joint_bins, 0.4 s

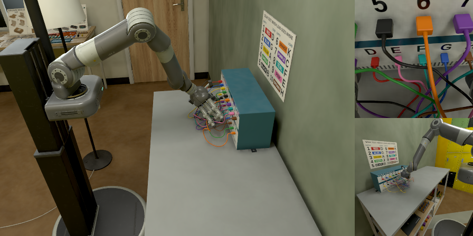R joints 13 58 33 110 51 -50 64, 738 117 97, 74 -4 -67, -12 -99 -7, 152, tips 0 -92 176, 30 123 159, 0 90 178, -30 124 157. Torso joints 890. Base. Camera 477 -1133 893, 3 83 -55, 100 -7 -5

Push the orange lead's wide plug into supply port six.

128 129 127 124 128 131 126 250 128 129 129 128 126 131 128 126 129 128 126 129 128 128 128 128
